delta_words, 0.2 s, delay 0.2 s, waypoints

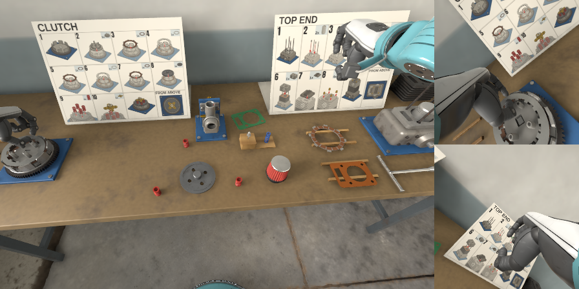R 272 250 432, 2 89 46, 0 -46 89, 18, tips 17 23 106, 17 70 108, 6 43 74. L -535 451 373, 12 99 -4, 5 -5 -100, 4, tips 17 -33 108, 18 -58 108, 6 -45 63. Base. Camera 1302, 0 79 61, 100 0 0

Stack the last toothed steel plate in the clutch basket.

R right 0 tipaway 0 open 1t500499500i499500500m500500500 L down 10 tipaway 0 close 3t500493496i501506497m500501500 B500500500
